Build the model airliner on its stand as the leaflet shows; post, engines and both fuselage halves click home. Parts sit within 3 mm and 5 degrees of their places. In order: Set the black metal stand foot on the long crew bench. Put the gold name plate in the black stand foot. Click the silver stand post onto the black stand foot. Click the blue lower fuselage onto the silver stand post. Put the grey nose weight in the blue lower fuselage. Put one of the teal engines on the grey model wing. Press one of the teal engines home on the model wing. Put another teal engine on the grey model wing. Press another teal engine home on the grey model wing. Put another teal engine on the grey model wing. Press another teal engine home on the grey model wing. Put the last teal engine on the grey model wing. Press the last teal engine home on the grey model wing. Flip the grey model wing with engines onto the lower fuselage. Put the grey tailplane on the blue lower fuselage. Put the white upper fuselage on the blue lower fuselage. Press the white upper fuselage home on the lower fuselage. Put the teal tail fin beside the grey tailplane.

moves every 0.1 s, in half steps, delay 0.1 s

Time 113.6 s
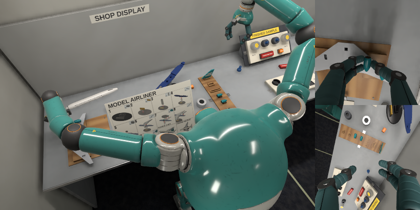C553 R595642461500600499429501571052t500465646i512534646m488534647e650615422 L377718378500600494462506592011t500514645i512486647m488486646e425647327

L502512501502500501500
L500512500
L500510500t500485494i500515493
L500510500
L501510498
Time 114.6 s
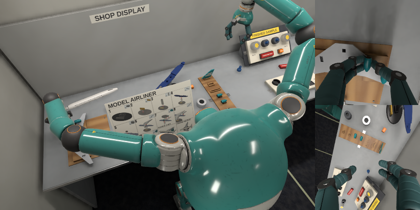C553 R595642461500600499429501571052t500465646i512534646m488534646e650615422 L377721378500600495463505593011t500515646i512486646m488487646e425648327

hold
Lt500490496i500509497m500507498
L501502498t500498500i500502500m500501500
Lt500501500i500499500m500499500
Lt500502500i500498500m500498500
L500502500t500503500i500496500m500496500
Lt500506500i500494500m500493500
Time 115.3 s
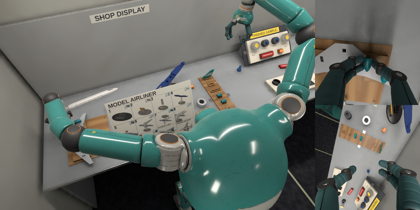C553 R595642461500600499430501571052t500465646i512534646m488534646e650615422 L377721378500600495463505593015t500517646i512485647m488485646e425648326

Lt500506499i500494500
Lt500504499i500496500
hold
hold
L500492500
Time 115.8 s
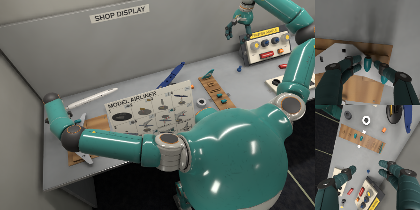C553 R595642461500600499429501571052t500465646i512534646m488534647e650615422 L377721378500600495463505593027t500523645i512478647m488479646e425648326

L500476500
L503466495503502499500
L510476482505506498500
L516488475507506499500
L515496476506504501500
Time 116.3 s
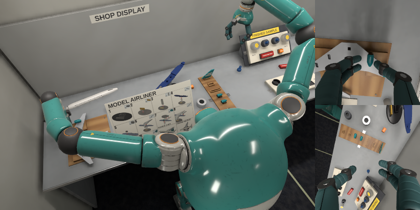C553 R595642461500600499430501571052t500465646i512534646m488534646e650615422 L379716376500600497465503594028t500523645i512478647m488478646e425644322

L512498486504504500500
hold
hold
hold
L498500499
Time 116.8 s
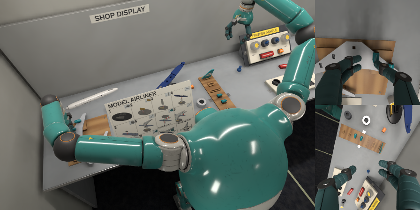C553 R595642461500600499430501571052t500465646i512534646m488534646e650615422 L381715373500600500467500594028t500523645i512478647m488478646e425642316

hold
hold
L500502500
L501506498
L502510496
L502510496
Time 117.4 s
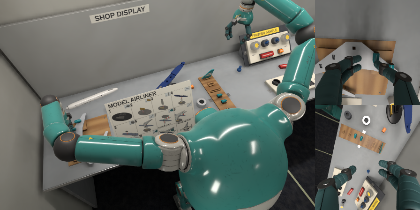C553 R595642461500600499429501571052t500465646i512534646m488534646e650615422 L381716373500600500467500594028t500523645i512478647m488478646e425642316

L502510496
L502514496
L502518496t500500501
L503522495
L504524493
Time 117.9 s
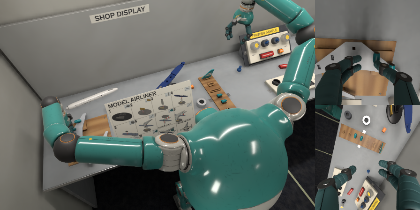C553 R595642461500600499430501571052t500465646i512534646m488534646e650615422 L381717373499600501467498594028t500523645i512478647m488478646e425642315

L505528491
L503530490
L503534490
L504538489t500500502
L505542487
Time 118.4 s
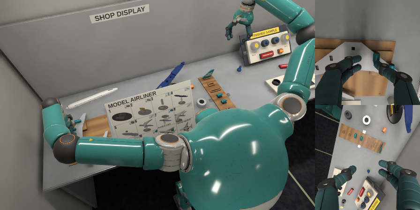C553 R596642461500600499430501571052t500465646i512534646m488534647e650615422 L381717373498600504467496594027t500523644i512478647m488478646e425642314

R495500502 L496504500498500499500
hold
Lt500500502
L501504498
L501504498
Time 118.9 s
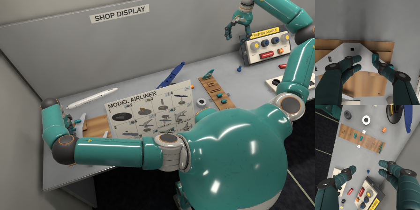C553 R595642461500600499429501571052t500465646i512534646m488534647e650615422 L380717373498600505467495594027t500523646i512478647m488478646e425641313

R498500499
L499502502t500500499
L498492504t500500499
L499482506
L499476506t500500499
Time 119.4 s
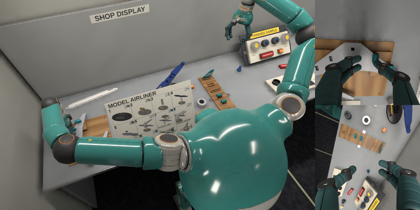C553 R595642461500600499430501571052t500465646i512534646m488534646e650615422 L380716373498600504466496594028t500523646i512478647m488478646e425641314

L498482504
hold
hold
hold
hold
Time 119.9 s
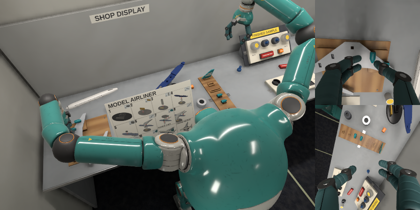C553 R595642461500600499430501571052t500465646i512534646m488534647e650615422 L380712374498600503467496594028t500523645i512478647m488478646e425641314

L500488500
L500476500
L500478500
L502486501
hold
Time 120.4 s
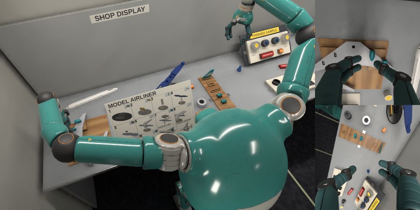C553 R595642461500600499430501571052t500465646i512534646m488534646e650615422 L380708374498600503467496594028t500523645i512478647m488478646e425640314

L500498500
hold
hold
B499498505
B497492519
B496483537
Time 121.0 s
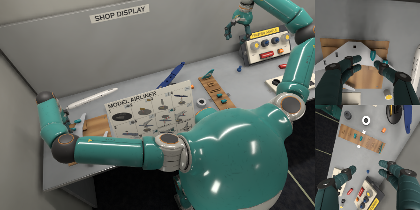C553 R594642462500600499429501570052t500465646i512534646m488534646e649615422 L380708372498600503466496594028t500523645i512478647m488478646e426639313

L503496499 B494478549
B494477550
B495481541
B497490523
hold
